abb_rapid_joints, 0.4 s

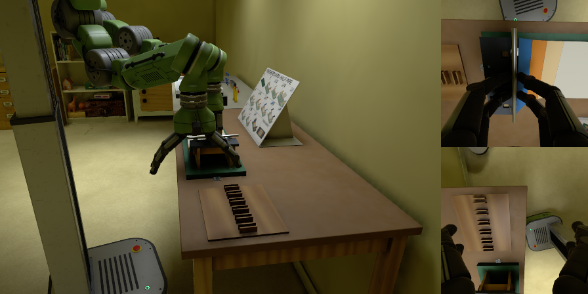R joints 62 -33 66 72 132 131 -95, 240 -500 940, 0 -2 -100, -97 25 0, 126, tips 19 -96 131, 18 96 132, -18 96 133, -18 -96 132. L joints -51 14 48 25 33 -106 -21, 407 -199 899, 1 0 -100, 26 97 0, 7, tips 19 11 147, 18 -13 146, -18 -12 147, -18 12 147. Torso joints 821. Base. Camera 28 -1123 1259, 37 85 -37, 92 -40 0
T_ROB_R: MoveAbsJ [61.8,-32.9,66.5,71.7,131.5,131.4,-95.3], vmax, fine, tool0;
T_ROB_R: g_MoveTo 126.1;
T_ROB_R: Set_thumb [18.8,-96.4,131.3];
T_ROB_R: Set_index [18.4,96.3,132.4];
T_ROB_R: Set_middle [-18.4,96.1,132.8];
T_ROB_R: Set_ring [-18.4,-96.3,132.4];
T_ROB_L: MoveAbsJ [-50.6,14.1,48.3,25.5,33.4,-105.9,-21.0], vmax, fine, tool0;
T_ROB_L: g_MoveTo 7.2;
T_ROB_L: Set_thumb [18.9,10.6,147.0];
T_ROB_L: Set_index [18.4,-12.6,146.3];
T_ROB_L: Set_middle [-18.4,-11.7,146.5];
T_ROB_L: Set_ring [-18.4,11.5,146.8];
Set_torso [821.3];
Set_base [0.0,0.0,0.0];

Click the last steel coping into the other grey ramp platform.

T_ROB_R: MoveAbsJ [61.8,-32.9,66.5,71.8,131.5,131.4,-95.3], vmax, fine, tool0;
T_ROB_R: Set_thumb [18.8,-95.4,131.8];
T_ROB_R: Set_index [18.4,96.3,132.5];
T_ROB_R: Set_middle [-18.4,95.9,132.9];
T_ROB_R: Set_ring [-18.4,-96.3,132.3];
T_ROB_L: MoveAbsJ [-50.6,13.7,49.5,25.5,33.9,-107.0,-20.5], vmax, fine, tool0;
T_ROB_L: g_MoveTo 18.7;
T_ROB_L: Set_thumb [18.9,17.6,147.0];
T_ROB_L: Set_index [18.4,-16.7,146.3];
T_ROB_L: Set_middle [-18.4,-17.6,146.5];
T_ROB_L: Set_ring [-18.4,17.5,146.8];
